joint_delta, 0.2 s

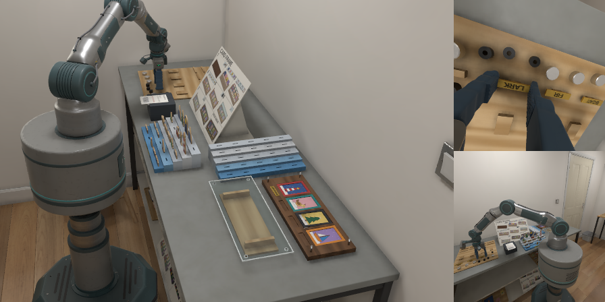R joints -66 61 68 6 44 56, 308 670 27, -2 14 -99, -10 98 15, 55. Torso joints 194. Base. Camera 309 -1542 974, 13 84 -52, 99 -14 3

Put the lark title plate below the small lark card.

R500485505499510502497
